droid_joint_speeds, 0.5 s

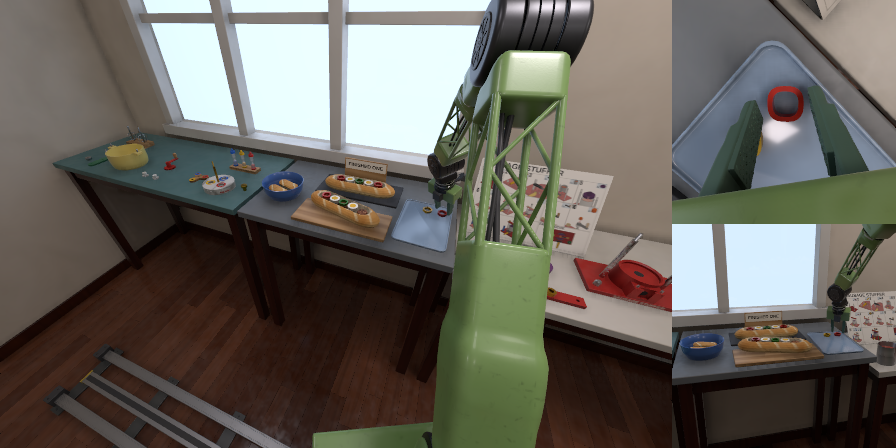R joints 17 37 106 -32 25 70, 835 -299 25, 18 -29 -94, -86 -51 0, 43. Torso joints 547. Base. Camera 26 188 620, 78 -6 -62, -7 -100 0

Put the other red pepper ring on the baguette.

[0.00, 0.03, 0.01, -0.04, -0.03, 0.04, 0.58, 0.000, 0.000, 0.000, 0.000]
